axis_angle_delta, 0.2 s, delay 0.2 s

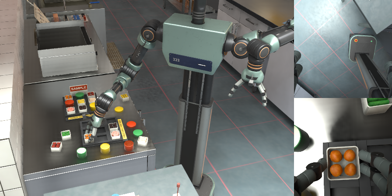R 437 -445 48, 25 -33 -91, -80 -61 0, 47, tips 0 -32 146, 12 32 147, -12 32 146. L 314 326 442, 0 0 -100, 0 -100 0, 126, tips 0 75 145, 12 -74 147, -12 -74 147. Base. Camera 1610 400 1226, -77 -33 -55, -40 91 2

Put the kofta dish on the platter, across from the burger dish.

right position: 0.0 0.0 -0.6; gripper: 3.2; thumb: 0.0 0.5 -0.1; index: 0.0 -0.4 -0.1; middle: 0.0 -0.3 0.0
left position: 0.0 0.0 0.0; rotation: 0.09 -1.00 -0.04 0.1
base: 0.0 0.0 0.0
